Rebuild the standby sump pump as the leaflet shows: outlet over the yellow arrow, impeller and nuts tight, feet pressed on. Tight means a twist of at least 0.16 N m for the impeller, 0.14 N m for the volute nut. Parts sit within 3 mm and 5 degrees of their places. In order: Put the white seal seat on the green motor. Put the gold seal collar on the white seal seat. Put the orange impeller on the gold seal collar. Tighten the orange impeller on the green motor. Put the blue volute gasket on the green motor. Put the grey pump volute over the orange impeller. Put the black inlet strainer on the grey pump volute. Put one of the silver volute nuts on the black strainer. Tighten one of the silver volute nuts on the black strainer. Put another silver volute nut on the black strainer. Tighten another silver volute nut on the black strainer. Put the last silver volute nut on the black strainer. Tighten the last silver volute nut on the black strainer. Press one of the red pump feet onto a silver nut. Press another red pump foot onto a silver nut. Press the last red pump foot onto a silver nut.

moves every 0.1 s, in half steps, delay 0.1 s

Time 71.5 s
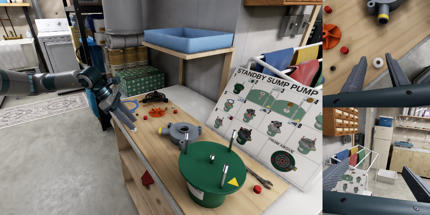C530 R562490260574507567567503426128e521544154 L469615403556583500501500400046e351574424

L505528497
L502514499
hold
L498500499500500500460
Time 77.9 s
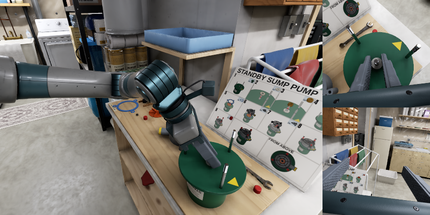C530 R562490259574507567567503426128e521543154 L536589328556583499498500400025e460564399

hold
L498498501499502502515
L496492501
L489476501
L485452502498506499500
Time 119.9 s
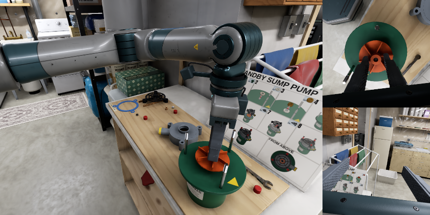C530 R562490260574507567567503426128e521543154 L534583329499600500511500599036e475526389

L496498499501356498500
L498498501501356498500
L498498501500356500500
L498498501500354500500
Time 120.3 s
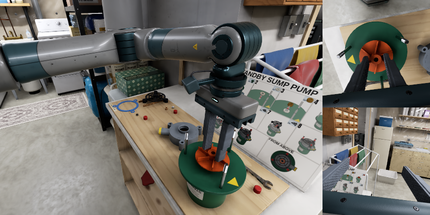C530 R562490259574507567567503426128e521543154 L534583328500600500435500576036e474525389

L496498501500354500500
L496498501500354500500
L496498501500354500500
L498498501500354500500
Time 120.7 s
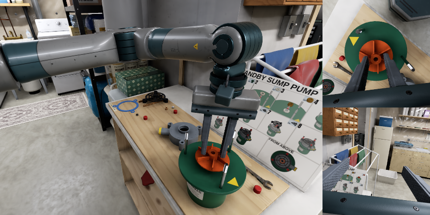C530 R562490259574507567567503426128e521543154 L533583328499600500400499503036e474525389

L498498501501354498500
L498498499501354498500
L496498499501354498500
L496498499500356500500e504504495
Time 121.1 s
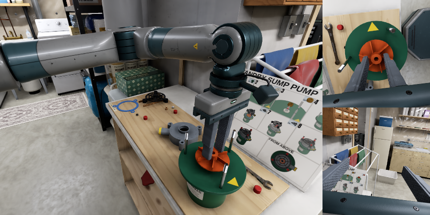C530 R562490259574507567567503426128e521543154 L534583328500600500431500428036e474524389

L498498501500356500500
L498498501500354500500
L498498501501354498500
L496498501501354498500
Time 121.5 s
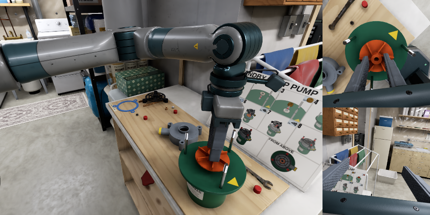C530 R562490259574507567567503426128e521543154 L534583329499600500506500400036e474524389

L496498499501354498500
L498498499500354500500
L498498499500354500500
L498498501500356500500
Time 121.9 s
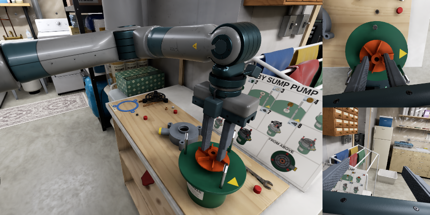C530 R562490259574507567567503426128e521543154 L533583328500600500578500437036e474524389

L498500501500362500500
L498500501500400500500
L498500501500444500464
hold
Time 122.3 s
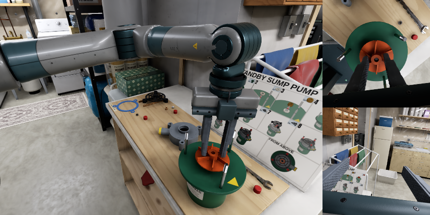C530 R562490259574507567567503426128e521543154 L534583328500600500600500495030e474523389

L496498501500502500500
L496498501500536500500
L496498501500572500500
L496498501500608500500
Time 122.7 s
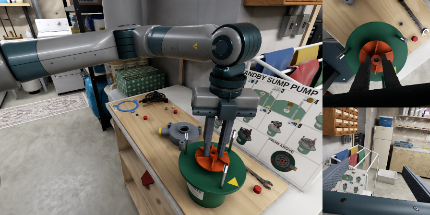C530 R562490259574507567567503426128e521543154 L534583328500600500598500481024e474523389

L496498501500630500500
L496498501500640500500
L496498501500644500500
L496498501500646500500
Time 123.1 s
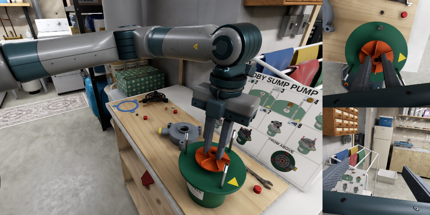C530 R563490259574507567567503426128e521543154 L534583328500600500559500419024e474524389

L496498501500646500500
L496498501500646500500
L496498501500646500500
L496498501500646500500
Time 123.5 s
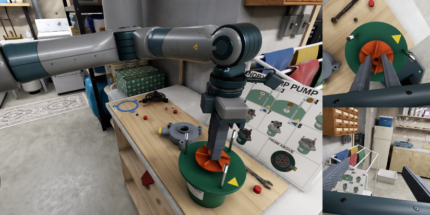C530 R562490259574507567567503426128e521543154 L534583328500600500480500402024e474525389

L496498501500646500500
L495498503499646502500
L495498503499646502500
L495498503500646500500
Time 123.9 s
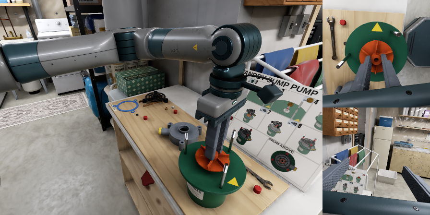C530 R562490259574507567567503426128e521543154 L534583328500600500414500449024e474525389

L495498503500638500500
L495498503500600500500
L495498503500556500500
hold
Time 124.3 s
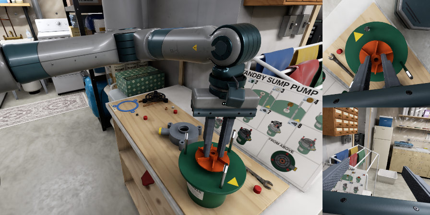C530 R562490259574507567567503426128e521543154 L534583328500600500400500509024e474526389

hold
hold
hold
L495498503502524501500
L495498503502548501500
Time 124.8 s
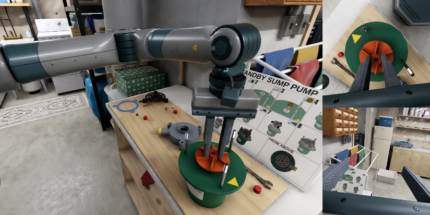C530 R562490259574507567567503426128e521543154 L534583328500600500401500512024e474526389

L497498503502566501500
L497498503500568500500
L497498503500562500500
L497498503500552500500
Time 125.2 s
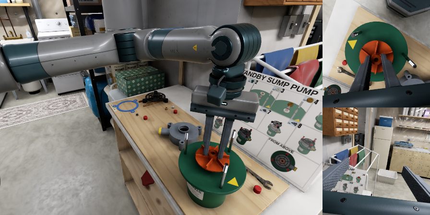C530 R562490259574507567567503426128e521543154 L534583328500600500411500545024e474526389

L497498503500540500500
L497498503500530500500
L497498503502518501500
L497498503502510501500
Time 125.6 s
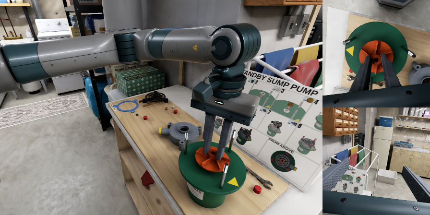C530 R562490259574507567567503426128e521543154 L533583328500600499423500564024e474526389

hold
hold
hold
L497498503500508500500
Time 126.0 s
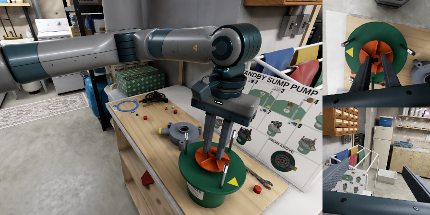C530 R562490259574507567567503426128e521543154 L533583328500600500425500566024e474526389

L497498503500516500500
L497498503500522500500
L497498503500522500500
L497498503500518500500
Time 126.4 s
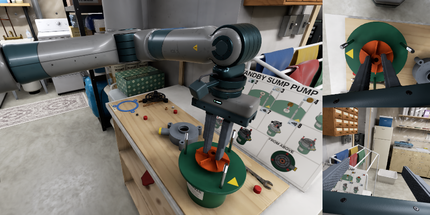C530 R562490259574507567567503426128e521543154 L534583328500600500432500573024e474526389

hold
hold
L496498501
hold
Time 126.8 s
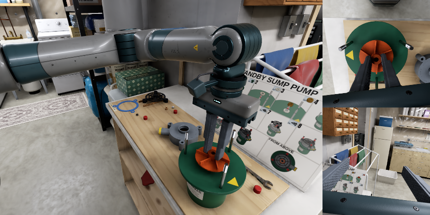C530 R562490259574507567567503426128e521543154 L534583328500600500435500576024e474526389

hold
L496498501500504500500
L496498501500508500500
L496498501500520500500
L496498501500530500500
L496498501500534500500
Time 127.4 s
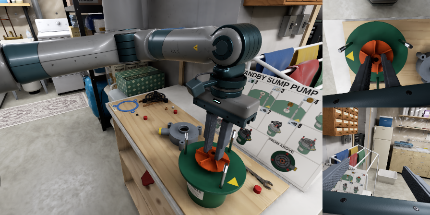C530 R562490259574507567567503426128e521543154 L534583328500600500442500582023e474526389

L496498501500530500500
hold
hold
hold
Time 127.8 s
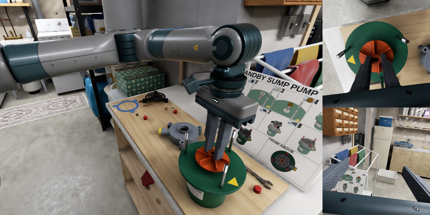C530 R562490259574507567567503426128e521543154 L534583328500600500453500588023e474526389

hold
L496498501500508500500
L496498501500512500500
L496498501500518500500
L496498501500520500500
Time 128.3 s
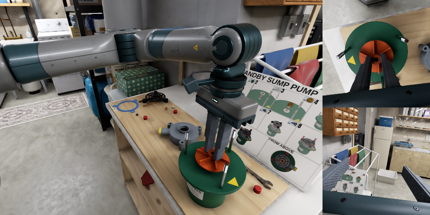C530 R562490259574507567567503426128e521543154 L534583328500600500456500590023e474526389

L496498501500518500500
hold
hold
hold
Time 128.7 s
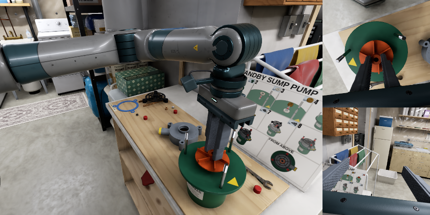C530 R562490259574507567567503426128e521543154 L534583328500600500463500593023e474526389

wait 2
L496498501500504500500
L496498501500512500500
L496498501500518500500
hold
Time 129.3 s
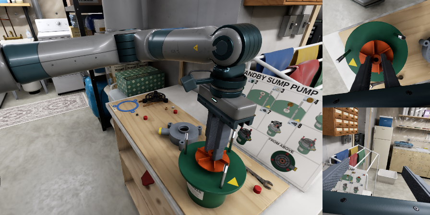C530 R562490259574507567567503426128e521543154 L534583328500600500466500594023e474526389

hold
hold
hold
L496498501500504500513
L496494501499500502500
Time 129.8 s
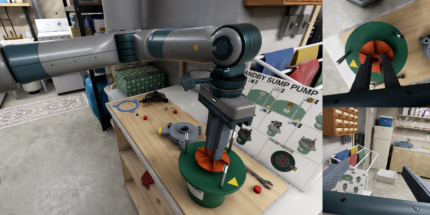C530 R562490259574507567567503426128e521543154 L534583328499600500469500595023e474526389

L495476503499498502500
L494456507499494502500
L484446520499488502500
L470450539499480504504e474454532
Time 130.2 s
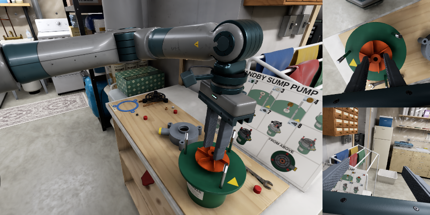C530 R562490260574507567567503426128e521543154 L533579329498600500467500594036e474523389

L448468567496468505500e454458560
L429486590495458509500
L413504603493448510500
L408516607493442510500
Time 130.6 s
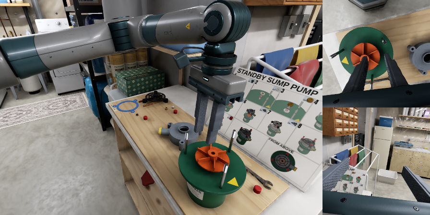C530 R562490259574507567567503426128e521543154 L525574340496600498451500587040e464518402

L406522607490436512500
L406526607490434512500
L407528605489430511500
L407530605487428511500
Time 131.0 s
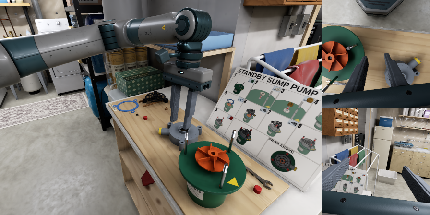C530 R562490260574507567567503426128e521543154 L510578357492599490423500564040e447523418

L407530603485426508500
L407530603484424506500e350528577
L410530601484422506500
L410528601484420504500
